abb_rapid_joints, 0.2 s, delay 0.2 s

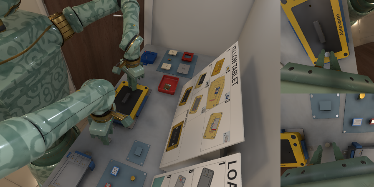R joints 122 21 -112 112 -101 82 -127, 435 -58 39, -1 0 -100, 14 -99 0, 34. L joints 125 49 -117 123 124 -88 150, 430 204 47, -1 -2 -100, -82 57 0, 17. Torso joints 237. Camera 646 -330 565, -23 68 -70, 95 31 -1
T_ROB_R: MoveAbsJ [121.6,20.8,-112.4,111.7,-101.5,82.5,-126.6], vmax, fine, tool0;
T_ROB_R: g_MoveTo 33.9;
T_ROB_L: MoveAbsJ [125.1,48.9,-116.7,123.3,124.3,-87.6,150.2], vmax, fine, tool0;
T_ROB_L: g_MoveTo 16.7;
Set_torso [236.5];

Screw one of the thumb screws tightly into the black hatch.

T_ROB_L: MoveAbsJ [124.7,49.0,-116.8,123.5,123.6,-87.4,150.2], vmax, fine, tool0;
T_ROB_L: g_MoveTo 8.6;
